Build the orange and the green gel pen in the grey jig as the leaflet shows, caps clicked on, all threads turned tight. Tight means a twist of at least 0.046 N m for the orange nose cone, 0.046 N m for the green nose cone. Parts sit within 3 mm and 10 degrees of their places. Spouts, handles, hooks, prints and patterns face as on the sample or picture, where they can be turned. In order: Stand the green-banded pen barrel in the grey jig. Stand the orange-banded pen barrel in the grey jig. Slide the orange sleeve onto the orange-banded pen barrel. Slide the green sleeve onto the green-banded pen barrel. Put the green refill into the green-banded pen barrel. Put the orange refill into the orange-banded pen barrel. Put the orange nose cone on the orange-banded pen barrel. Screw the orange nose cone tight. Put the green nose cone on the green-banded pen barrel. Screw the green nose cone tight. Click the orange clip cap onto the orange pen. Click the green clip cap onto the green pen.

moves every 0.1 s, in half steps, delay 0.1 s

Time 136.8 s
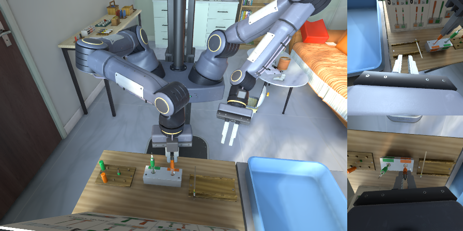C538 R497626354500600500600500493010e435560402 L542623368471564429407500537015e602522428

R498498500500606500500
R496498500500610500500
R496498502498606500500
R498498502498606502500
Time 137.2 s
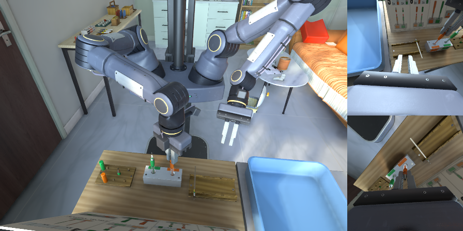C538 R497626354501600500563500422010e436557402 L542623368471564429407500537015e602522428

R498498502500608502500
R496498502500608500500
R496498502500608500500e502492502
R496498502500608502500
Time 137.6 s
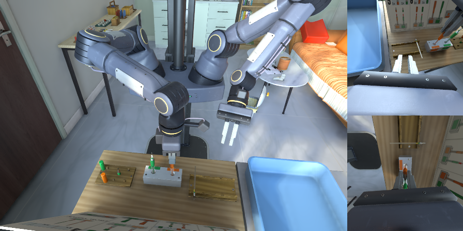C538 R497626354501600500487500401010e437554403 L542623368471564429407500537015e602522428

R496498502500608502500
R496498502500606502500
R496498502500606502500
R496498502500602502500
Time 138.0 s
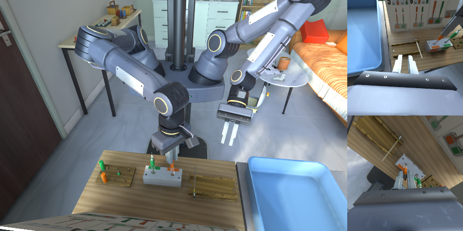C538 R497626353501600500418501442010e438551403 L542623368471564429407500537015e602522428

R498498502498576502500
R498498502498552502500
R498498502500538500500
R496498502500534500500
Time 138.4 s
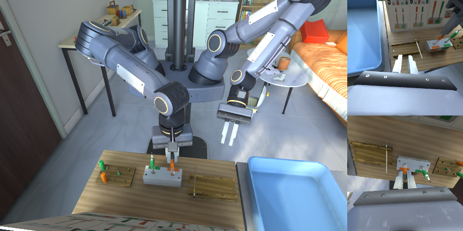C538 R497626353500600500401500488010e439549404 L542623368471564429407500537015e602522428

R496498502500534502500
R498498502500540502500
R498498502500566502500
R496498502498588502500
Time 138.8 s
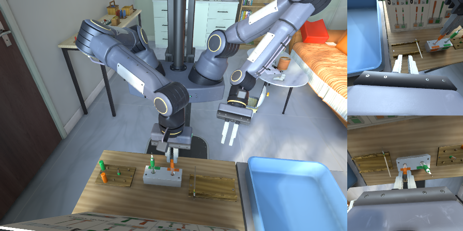C538 R497626353501600500402501522010e440548404 L542623368471564429407500537015e602522428

R496498502498576502500
R498498504500552500500
R498498504500538500500
R498498504500534502500e502502500
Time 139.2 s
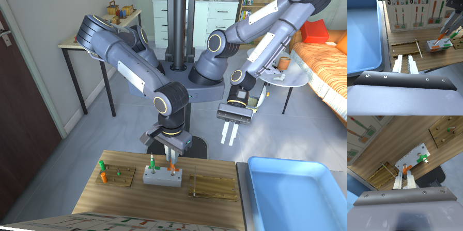C538 R497626353501600500425501567010e441545405 L542623368471564429407500537015e602522428

R498498502500534502500
R498498502500536500500
R498498502500496500500
hold
